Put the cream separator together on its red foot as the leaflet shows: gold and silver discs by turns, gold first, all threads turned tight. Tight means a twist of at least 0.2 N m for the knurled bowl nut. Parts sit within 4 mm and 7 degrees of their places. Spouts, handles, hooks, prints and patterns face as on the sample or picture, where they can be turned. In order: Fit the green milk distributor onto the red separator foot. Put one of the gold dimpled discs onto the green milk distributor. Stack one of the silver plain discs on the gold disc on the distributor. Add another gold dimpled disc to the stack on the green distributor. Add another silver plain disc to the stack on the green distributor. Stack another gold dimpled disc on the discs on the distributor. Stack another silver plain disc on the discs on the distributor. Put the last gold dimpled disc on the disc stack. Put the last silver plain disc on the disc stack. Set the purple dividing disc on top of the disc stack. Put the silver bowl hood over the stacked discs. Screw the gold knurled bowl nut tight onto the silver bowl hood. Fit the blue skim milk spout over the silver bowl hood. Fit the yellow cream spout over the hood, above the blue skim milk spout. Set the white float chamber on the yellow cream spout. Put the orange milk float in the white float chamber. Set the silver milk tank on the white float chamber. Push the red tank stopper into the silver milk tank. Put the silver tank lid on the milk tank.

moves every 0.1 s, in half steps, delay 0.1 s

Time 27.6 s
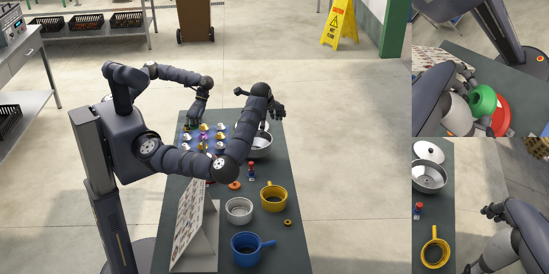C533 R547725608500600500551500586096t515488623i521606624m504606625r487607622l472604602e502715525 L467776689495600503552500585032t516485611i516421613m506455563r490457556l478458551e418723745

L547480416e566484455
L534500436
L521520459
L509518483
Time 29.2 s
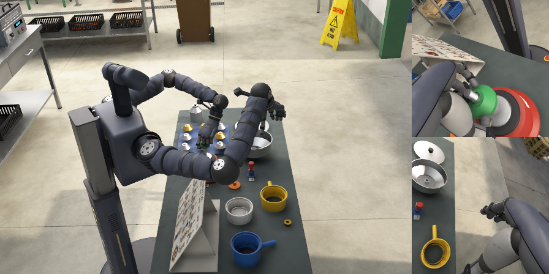C533 R547726608500600500551500586096t515488623i521606624m504606625r487607622l472604602e502715525 L478790670486599509552499585032t516485611i516421613m506455563r490457556l478458551e439729730

L500544497511500517500
L503546498508500511500
L502548499
L500544500501500502500
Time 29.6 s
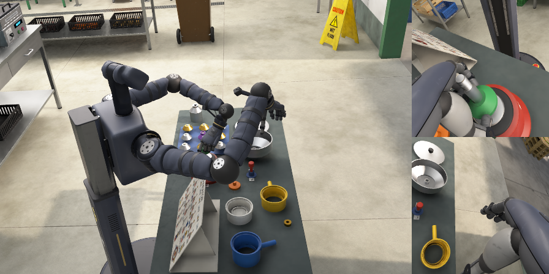C533 R547726608500600500551500586096t515488623i521606624m504606625r487607622l472604602e502714525 L478799670475595516552499585032t516485611i516422613m506455563r490457556l478458551e444733724

L500526500
hold
hold
hold
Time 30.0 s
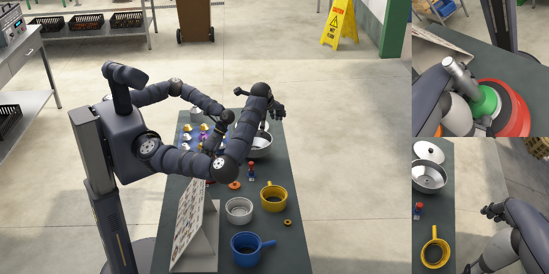C533 R547725608500600500551500586096t515488623i521606624m504606625r487607622l472604602e502714525 L478805670474595517552499585032t516485611i516422613m506455563r490457556l478458551e445737723

R518512474 L500500500500498500500t500497499i500502499
R539526445 Lt501500500i500501500
R554536426 Lt500501502i500499503
R561538418 L500492497t500502504i500498505
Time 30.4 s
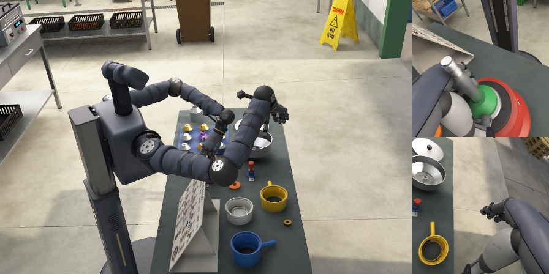C533 R550728603500600500551500586096t515488623i521606624m504606625r487607622l472604602e500717523 L478805670474595516552499586032t517485611i516421612m506455563r490457556l478458551e445737723

R561540416 L500462500500502500500
R558538418 L498430501t500502503i500499501m500501502r500501501l500501501e496458508
R553536424e490508487 L498406501t499503501i500498499m500501505r500501502l500500503e493444508
R548532434 L498394507m500500506r500502506l500501503e490442510
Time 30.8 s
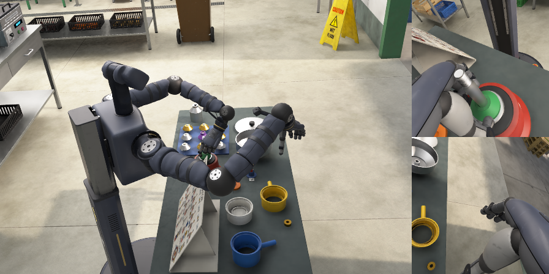C533 R564736585500600500551500586096t515488623i521606624m504606625r487607622l472604602e498722518 L478797670474595517552499585036t517487615i516419617m506455563r490457556l478459551e444733724

R530518460 L493402528500496500500t499502500i500498500m500500506r500501504l501502506e477450523
L486424551500490500500m500500506e461464537
R500498503 L480462573500478500500i499499500m500501505r500502503l500500503e446482551
L477498585500466500500r500502503l500500502e432500559
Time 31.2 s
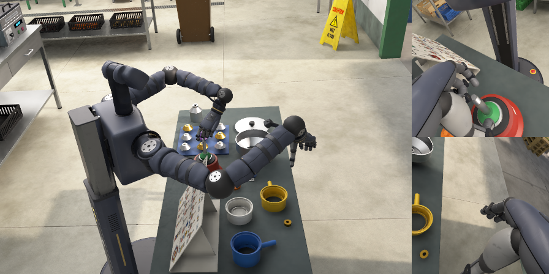C533 R570741576500600500551500586096t515488623i521606624m504606625r487607622l472604602e497722517 L476776677474595515548499588039t516490616i516417616m506456572r490459561l479461557e436722732

L477524588498462501500r500501503e426512559
L479532584499462498500m500500501e424516553
L477536583499462498500r500499501l501500501e427518546
L477538583500460500500r500499501e423520541
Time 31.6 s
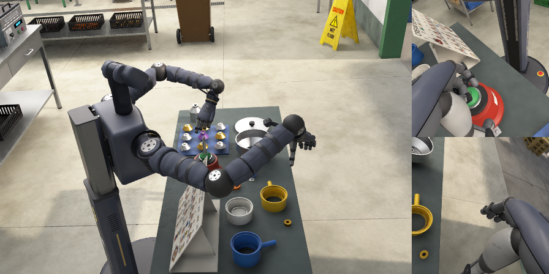C533 R570741576500600500551500586096t515488623i521606624m504606625r487607622l472604602e497722517 L472780693472596508525499597039t516490616i515416616m506456574r490461564l478461559e424724742

L477536583500460500500r500499501e430516533
L477536583499462498500e431512528
L477536583499462498500r500500501
L477536583502462499500
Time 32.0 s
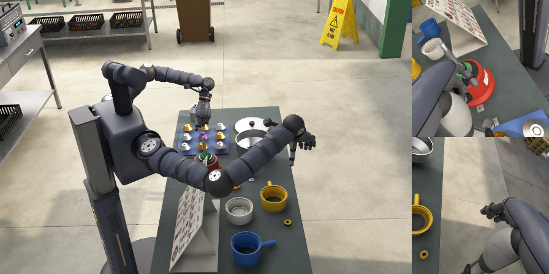C533 R570741576500600500551500586096t515488623i521606624m504606625r487607622l472604602e497722517 L467788711471596499496500600039t516490616i515416616m506456574r490460565l479461560e408727749

L477536583502462499500
L477536583500462497500
L477536583500462497500e449512509
L477536583502462499500e454508505
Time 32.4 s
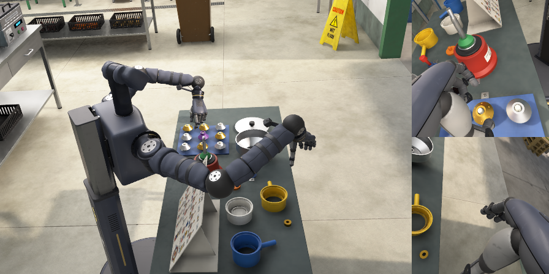C533 R570741576500600500551500586096t515488623i521606624m504606625r487607622l472604602e497722518 L462796728474596490468500595039t516490616i515416616m506456574r490460566l479461560e394732753

L477536583502462499500e461510505
L477536583502462499500e464514502
L477536583502462499500e468516501
L476536581500462497500e473512501
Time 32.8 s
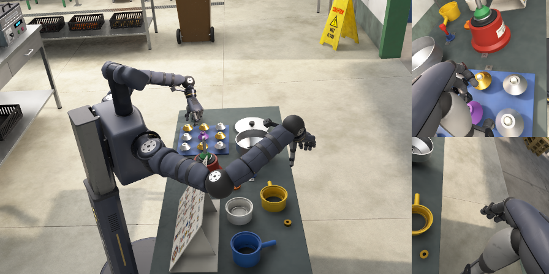C533 R570741576500600500551500586096t515488623i521606624m504606625r487607622l472604602e497722517 L457804746478596484442500582039t515490616i515416616m506456574r490460566l479461560e386734754

L475538579500462497500
L477534578502462499500
L481528567502468499500
L484522552502476499500
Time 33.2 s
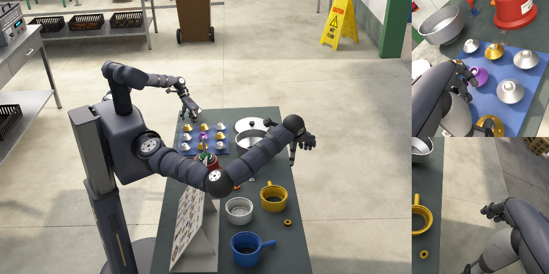C533 R570741576500600500551500586096t515488623i521606624m504606625r487607622l472604602e497722517 L452812763485596479421501562039t515490616i515416616m506456574r490460566l479461560e381737754

L492512529500486500500
L497504510
hold
hold
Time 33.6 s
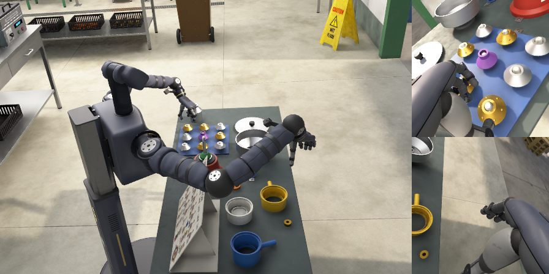C533 R570741576500600500551500586096t515488623i521606624m504606625r487607622l472604602e497722517 L450815770488596477415501552039t515490616i515416616m506456574r490460566l479461560e380739753

hold
Lt500503502i500497503
Lt501509506i500490507
Lt500515508i501486508
Lt495517505i501486505
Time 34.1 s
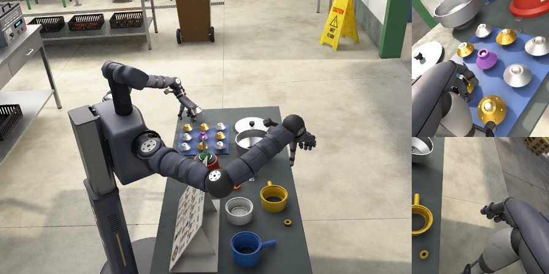C533 R570741576500600500551500586096t515488623i521606624m504606625r487607622l472604602e497722517 L450815770487597477415501552054t516499622i514405623m506456574r490460566l479461560e380739753

Lt499512502
Li500494499
Lt502503499
hold
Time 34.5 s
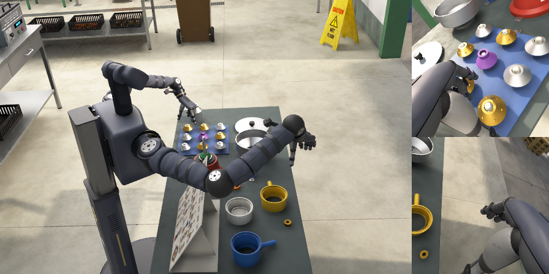C533 R570741576500600500551500586096t515488623i521606624m504606625r487607622l472604602e497722517 L450815770487597477415501552070t515511623i515396624m506456574r490460566l479461560e380739753

Lt500501500
L500504500
L500518500
L500534500
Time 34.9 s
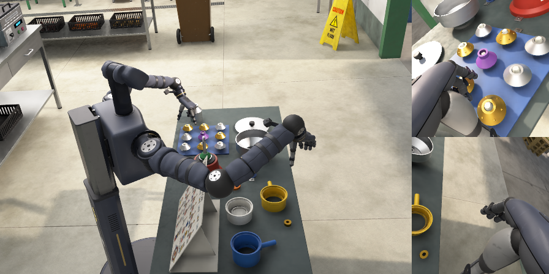C533 R570741576500600500551500586096t515488623i521606624m504606625r487607622l472604602e497722517 L450815770487597477415501552072t515512623i515394624m506456574r490460566l479461560e380739753

L500542500
L502540499
L500532500
L500524500
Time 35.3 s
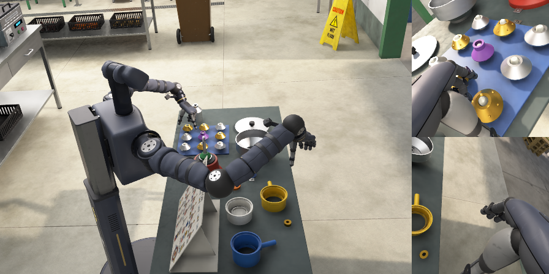C533 R570741576500600500551500586096t515488623i521606624m504606625r487607622l472604602e497722517 L451824770487596477415501552072t515512623i515394624m506456574r490460566l479461560e383743753

hold
L500504500
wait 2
Lt500492501i500504501
L500498500500498500500t500484502i500511502
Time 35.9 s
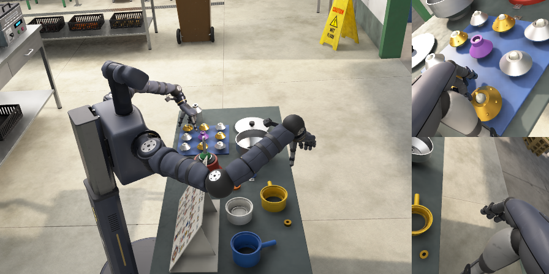C533 R570741576500600500551500586096t515488623i521606624m504606625r487607622l472604602e497722517 L451826770487597477415501552072t515512623i515394624m506456574r490460566l479461560e384745752

Lt500485501i500511501
L498500501502502499500t500488500i500514500
Lt500490500i500511500
L500500500t500494500i500511500
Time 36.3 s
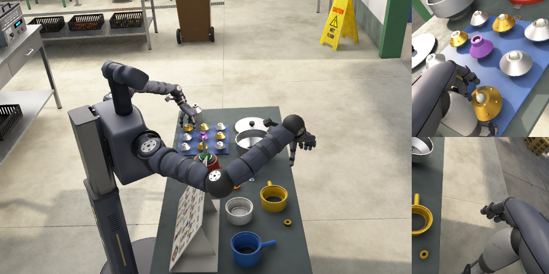C533 R570741576500600500551500586096t515488623i521606624m504606625r487607622l472604602e497722517 L450826770488597478415501552046t515494625i515410625m506456574r490460566l479461560e384745752

Lt500495500i500506500
Li500502500m500500499
Lt500496500i500502500m500500497r500499498l500500498
Lt500495500i500503500r500500497
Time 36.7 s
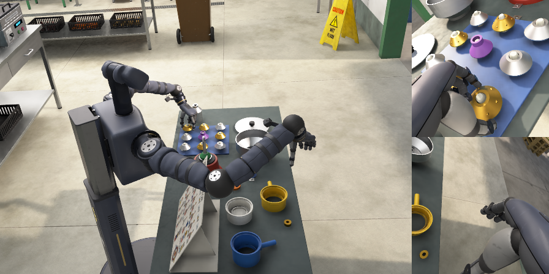C533 R570741576500600500551500586096t515488623i521606624m504606625r487607622l472604602e497722517 L451826770488597478415501553038t515489625i515417625m506456574r490460566l479461560e384745752

Li500504500m500500497r500500497l500500497
Lm500500497r500500497
Ll500499498
L500498500m500500498r500499498l500499498
L500488500
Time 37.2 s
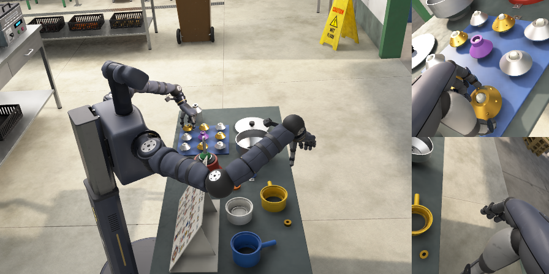C533 R570741576500600500551500586096t515488623i521606624m504606625r487607622l472604602e497722517 L451826770488597478415501553037t515488625i515417625m506456569r490460562l479460556e384745752

L500480500
L498484501
L500492500
hold
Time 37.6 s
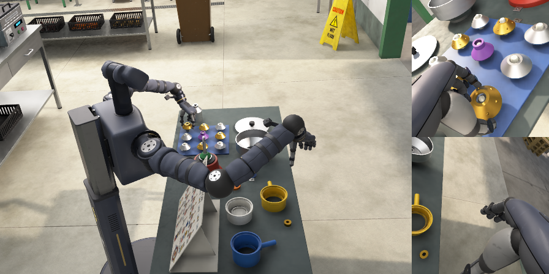C533 R570741576500600500551500586096t515488623i521606624m504606625r487607622l472604602e497722517 L450823770488597478415501552037t515488625i515417625m506456568r490459561l478460555e382744753

hold
L502476493
L504450482
L510434460
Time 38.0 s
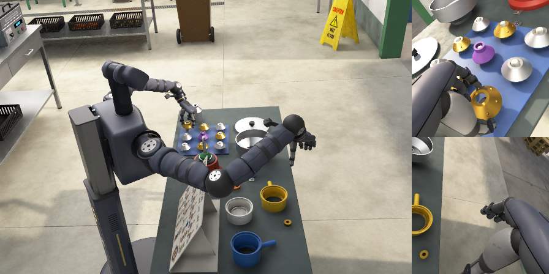C533 R570741576500600500551500586096t515488623i521606624m504606625r487607622l472604602e497722517 L451820769488597478415501553037t515488625i515417625m506456568r490459561l478460555e382743753

L516434435e461462502
L522434423e468464501
L524436419498500501500e474472499
L523436417e476478498
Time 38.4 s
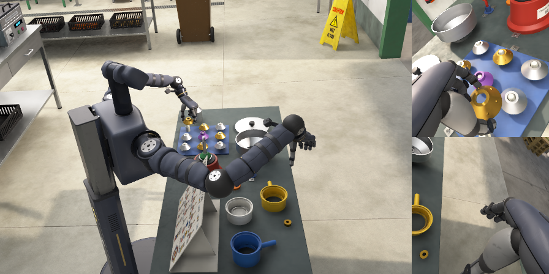C533 R570741576500600500551500586096t515488623i521606624m504606625r487607622l472604602e497722517 L455806756488597478415501553037t515488625i515417625m506456568r490459561l478460555e374735753

L521436419e486476501
L523436417e492480499
L523438417e497484500
L524440416e503486500
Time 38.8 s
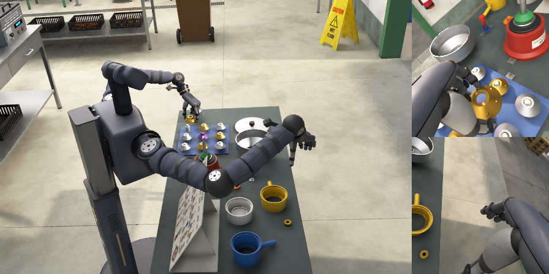C533 R570741576500600500551500586096t515488623i521606624m504606625r487607622l472604602e497722517 L459792738487597478415501553037t515488625i515417625m506456568r490459561l478460555e370731753

L525444413e508482501
L525450411e521480501
L525456408
L526464405
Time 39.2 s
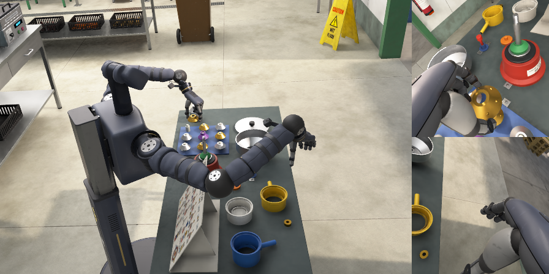C533 R570741576500600500551500586096t515488623i521606624m504606625r487607622l472604602e497722517 L465780719487597478415501553037t515488625i515417625m506456568r490459561l478460555e373727753

L528470401
L528476401e554478499
L528480401e562472496
L528482398e571470491
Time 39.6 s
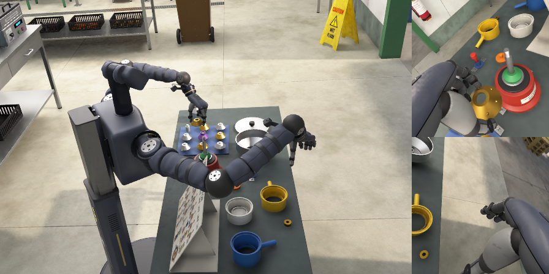C533 R570741576500600500551500586096t515488623i521606624m504606625r487607622l472604602e497722517 L471774698487597478415501553037t515488625i515417625m506456568r490459561l478460555e383723753

L528484398e572470488
L526488402e578472481
L525500411e574474479
L517522439
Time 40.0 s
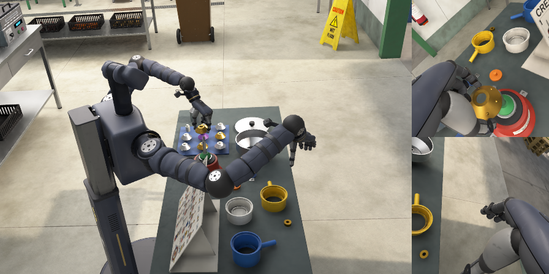C533 R570741576500600500551500586096t515488623i521606624m504606625r487607622l472604602e497722517 L477771676487597478415501553037t515488625i515417625m506456568r490459561l478460555e399716751

L507542472
L500534493
hold
hold
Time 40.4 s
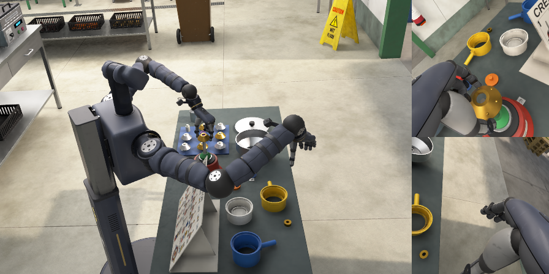C533 R570741576500600500551500586096t515488623i521606624m504606625r487607622l472604602e497722517 L478778670487597477415501553037t515488625i515417625m506456568r490459561l478460555e407716748

hold
L500520500
L501540502500500503500
L500558503
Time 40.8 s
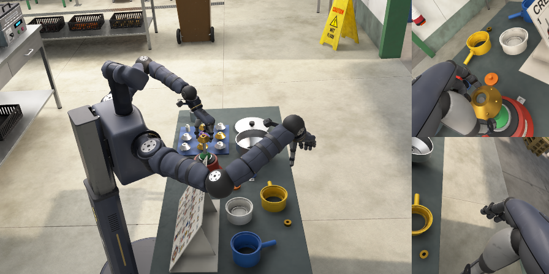C533 R570741576500600500551500586096t515488623i521606624m504606625r487607622l472604602e497722517 L478781670487597477415501553037t515488625i515417625m506456568r490459561l478460555e407717748

L500564503e513524498
L500568500e515524496
L502566499e514526499
L500556500
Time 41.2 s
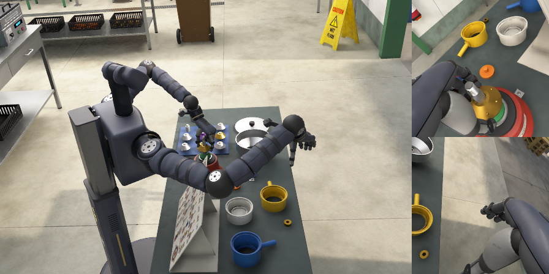C533 R570741576500600500551500586096t515488623i521606624m504606625r487607622l472604602e497723518 L478794670486596477415500553037t515489625i515417625m506456568r490459561l478460555e410723748

L498544501
L500526500
hold
hold
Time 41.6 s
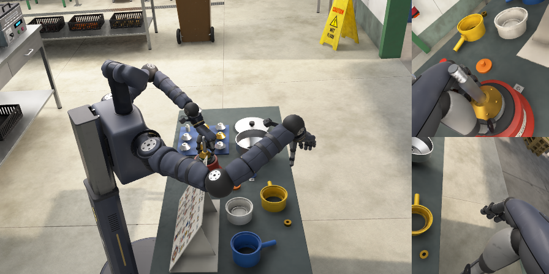C533 R570741576500600500551500586096t515488623i521606624m504606625r487607622l472604602e497722517 L478802670486596477415500553037t515489625i515417625m506456568r490459561l478460555e412727748

L497498500
Lt501497500i500503500
L500500500500498500500t500499500i500501500
Lt500501500i500499500
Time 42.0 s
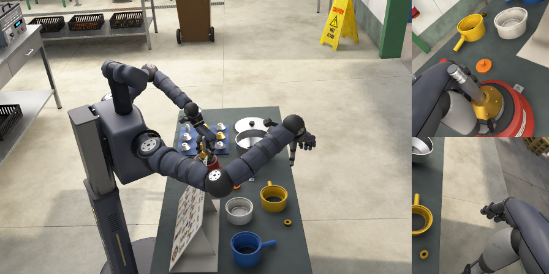C533 R570741576500600500551500586096t515488623i521606624m504606625r487607622l472604602e497721517 L478802670486596477415500552037t515489625i515417625m506456568r490459561l478460555e412727748

Lt500502500i500498500
L502496503t500504500i500497500
L511478522500502500500t500505500i500496500
L518460544t500505500i500495500m500500503r500500502l500500502
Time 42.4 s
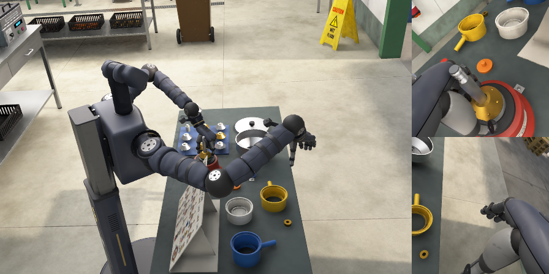C533 R570741576500600500551500586096t515488623i521606624m504606625r487607622l472604602e497721517 L479801671486596477415500552041t515492625i515414625m506456568r490459561l478460555e412727748

L506456571m500500504r500501503
L481464590m500500504
L454476595m500500503r500500502l500500502
L438488590r500500502
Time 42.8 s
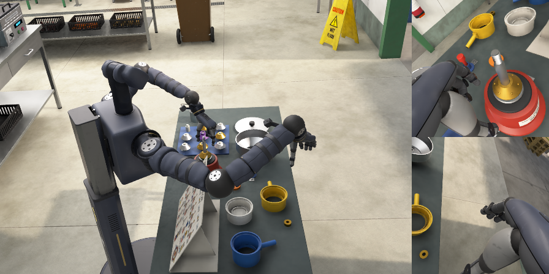C533 R570741576500600500551500586096t515488623i521606624m504606625r487607622l472604602e497721517 L476793689486596477415500552047t515496625i515410625m506456573r490460564l478460557e396727752

L431506585500500500500e397510510
L432526582500500500500r500500502l501501502e405516504
L437546576e419522499
L442560572500500500500l500501501e434522495
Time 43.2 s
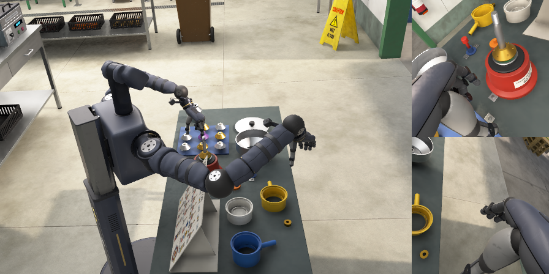C533 R570741576500600500551500586096t515488623i521606624m504606625r487607622l472604602e497722517 L463796705487596477415501552047t515496625i515410625m506456574r490460566l479460559e379729754

L446570568e450524493
L450576563502500499500e458518494
L456582551
L468582537
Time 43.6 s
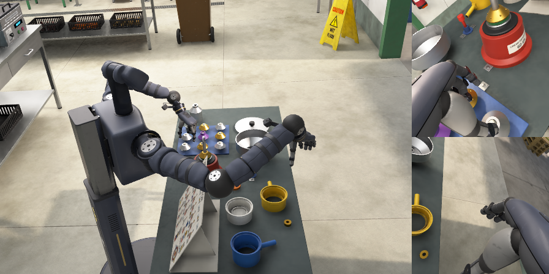C533 R570741576500600500551500586096t515488623i521606624m504606625r487607622l472604602e497722517 L452811719488597477415502552047t515496625i515410625m506456574r490460566l478461560e367734753

L483572521l501500500
L495558506
L500532500
L500510500
